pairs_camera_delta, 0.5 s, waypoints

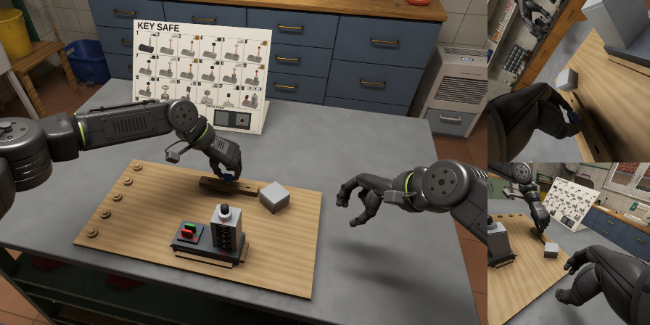R 197 92 624, -39 72 57, -19 -67 71, 34, tips 12 16 104, 20 63 105, 5 63 105, -8 34 55, -18 33 50. L -38 33 808, 5 60 80, -97 -17 18, 12, tips 13 -22 105, 13 -56 106, 5 -37 62, -8 -34 55, -18 -33 50. Base. Camera 638, -1 -73 -69

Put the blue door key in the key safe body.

R: position x=+0 y=+0 z=+1 grip=+1 thumb thumb_x=+0 thumb_y=+0 thumb_z=+0 index index_x=+0 index_y=+0 index_z=+0 middle middle_x=+0 middle_y=+0 middle_z=+0 ring ring_x=+0 ring_y=+0 ring_z=+0 little little_x=+1 little_y=+0 little_z=-1 | L: position x=+0 y=-1 z=+0 rotation rx=-0.2 ry=-0.3 rz=-0.3 grip=-12 thumb thumb_x=+1 thumb_y=-17 thumb_z=-4 index index_x=+2 index_y=+16 index_z=-5 middle middle_x=+0 middle_y=+0 middle_z=-4 ring ring_x=+0 ring_y=+0 ring_z=-3 little little_x=+0 little_y=+0 little_z=-2 | base forward=+0 left=+0 turn_left=+0.0
